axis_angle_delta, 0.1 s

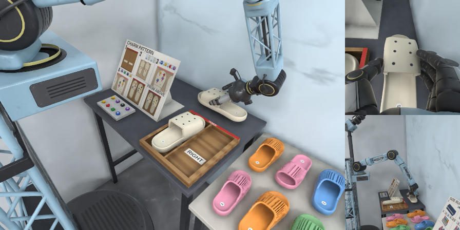R 740 -123 873, 12 75 -65, 99 -7 11, 93, tips 0 -61 176, 30 43 178, 0 55 178, -30 54 178. Camera -1 -584 1399, 53 59 -61, 75 -67 1

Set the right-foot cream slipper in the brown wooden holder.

position: -3.1 -2.1 2.2; rotation: 0.03 0.03 -1.00 11.6; gripper: 7.8; thumb: 0.0 1.4 0.0; index: 0.0 0.0 0.0; middle: 0.0 -1.2 0.0; ring: 0.0 -1.0 0.0
